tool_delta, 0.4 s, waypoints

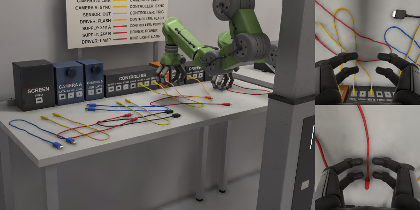R 346 554 2024, 0 100 0, -72 0 -70, 17, tips 18 -16 130, 18 17 130, -18 19 130, -18 -17 130. L 69 466 1770, 0 100 0, -81 0 -59, 40, tips 18 28 130, 18 -27 130, -18 -27 130, -18 27 130. Base. Camera 551, 1 30 95, 100 -2 0

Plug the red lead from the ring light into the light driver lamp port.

R491500500500500499492t500500500i500500500m500497501r500501501 L500500500500500500501t500500500i500500500m500500500r500500500 B500500500
